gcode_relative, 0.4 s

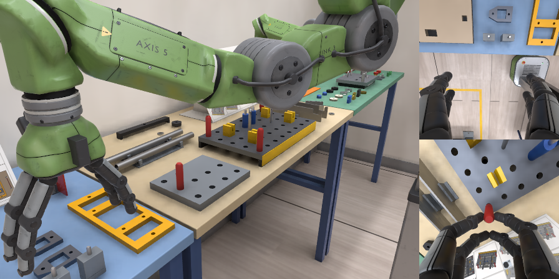R 576 -425 983, 0 0 -100, 50 87 0, 14, tips 19 -15 146, 18 15 146, -18 6 143, -18 -7 143. L 255 585 1053, 0 0 -100, 0 -100 0, 126, tips 18 74 147, 18 -74 147, -18 -74 147, -18 74 147. Base. Camera -111 759 1322, 58 -72 -38, -78 -63 -1

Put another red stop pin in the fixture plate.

T1 G91 G1 X0.1 Y-1.0 Z-16.2 A0.0 B0.0 C0.0 S0.0
